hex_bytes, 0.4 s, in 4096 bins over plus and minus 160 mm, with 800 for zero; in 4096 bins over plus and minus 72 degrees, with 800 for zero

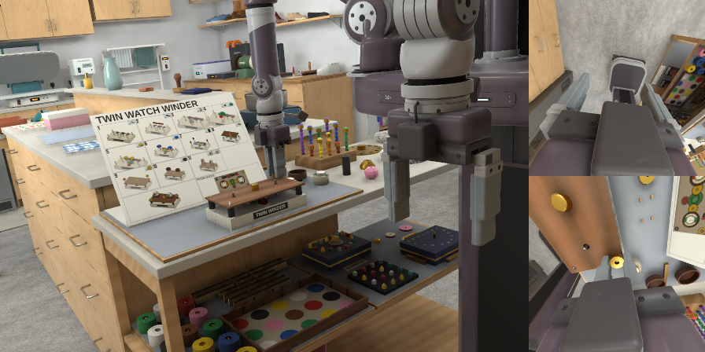R -2 318 1201, 1 100 0, -53 0 85, 24. L 171 205 498, 0 100 0, -60 0 80, 94. Base. Camera 401, -3 26 96, 99 10 0

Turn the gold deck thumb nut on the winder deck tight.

80D7F7802808800D43C3B800800800800800800000800800800
